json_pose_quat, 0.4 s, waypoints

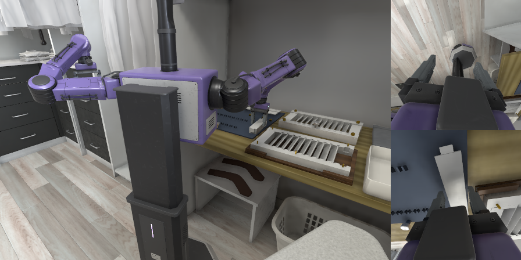R 558 -284 48, 0 0 -100, -22 -98 0, 58. L 147 536 290, 0 0 -100, 77 -64 0, 94. Base. Camera -672 -415 528, 84 37 -40, 39 -92 -2
{"right": {"position": [0.558, -0.284, 0.048], "rotation": [0.001, 0.994, -0.112, 0.001], "gripper": 0.058}, "left": {"position": [0.147, 0.536, 0.290], "rotation": [0.000, 0.905, 0.426, -0.002], "gripper": 0.094}, "base": [0.000, 0.000, 0.000]}

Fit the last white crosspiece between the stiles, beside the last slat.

{"right": {"gripper": 0.034}, "left": {"position": [0.146, 0.536, 0.290], "rotation": [-0.002, 0.906, 0.423, -0.001]}}
